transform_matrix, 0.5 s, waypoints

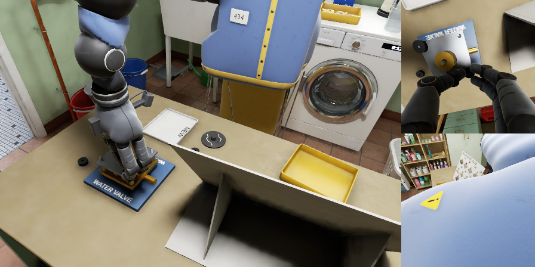R 768 -124 98, -1 0 -100, 44 90 0, 8, tips 0 -16 175, 15 13 176, -15 17 177. Camera 1090 160 552, -71 -25 -66, -36 93 3
matrix: -0.900 0.437 -0.007 0.768 0.437 0.900 0.004 -0.124 0.008 0.000 -1.000 0.098; gripper: 0.008; thumb: 0.000 -0.016 0.175; index: 0.015 0.013 0.176; middle: -0.015 0.017 0.177

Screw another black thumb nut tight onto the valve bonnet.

matrix: -0.183 0.983 -0.004 0.767 0.983 0.183 0.007 -0.122 0.008 -0.002 -1.000 0.094; gripper: 0.006; thumb: 0.000 -0.015 0.175; index: 0.015 0.015 0.177; middle: -0.015 0.014 0.177
